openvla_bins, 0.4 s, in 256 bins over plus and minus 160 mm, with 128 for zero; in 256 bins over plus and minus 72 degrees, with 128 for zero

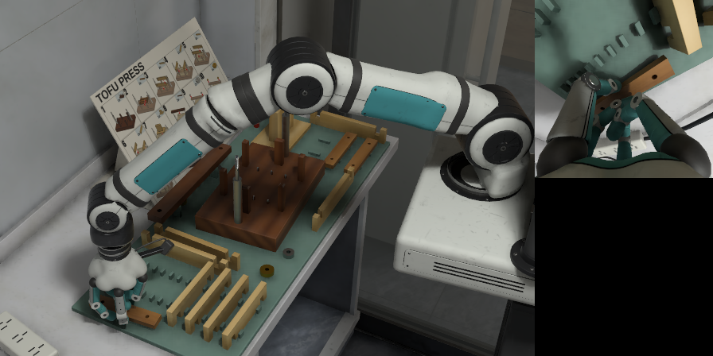R -275 249 1578, 0 79 61, -46 54 -70, 28, tips 0 -20 144, -20 7 93, 13 18 147, -12 20 148, 12 4 123. Base. Camera 1960, 0 -79 -61

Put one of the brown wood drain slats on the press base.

130 67 97 128 132 131 23 128 117 138 128 128 128 129 135 133 128 128 128 128 128 128 128 128 128
